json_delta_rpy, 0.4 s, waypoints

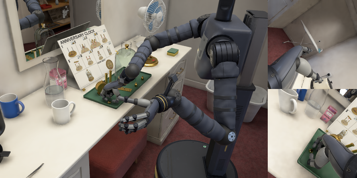R 566 114 12, 3 12 -99, 97 -24 0, 13, tips 17 26 106, 18 65 107, 6 44 73, -10 40 65, -21 39 59. L 447 562 290, 97 20 12, 19 -98 10, 96, tips 15 12 123, 21 -106 124, 4 -106 125, -13 -107 122, -28 -104 102. Camera 373 1229 762, 5 -86 -51, -99 -9 5

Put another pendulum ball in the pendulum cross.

{"right": {"position": {"x": 0.0, "y": 2.9, "z": -13.1}, "rotation": {"roll": -0.1, "pitch": -0.3, "yaw": 0.0}, "thumb": {"thumb_x": 0.7, "thumb_y": 1.3, "thumb_z": 0.8}, "index": {"index_x": 0.1, "index_y": 1.6, "index_z": -0.1}, "middle": {"middle_x": 0.0, "middle_y": -0.3, "middle_z": 1.4}, "ring": {"ring_x": 0.0, "ring_y": 0.1, "ring_z": 0.3}, "little": {"little_x": -0.3, "little_y": 0.1, "little_z": 0.6}}, "left": {"position": {"x": -0.1, "y": -0.1, "z": 0.1}}}
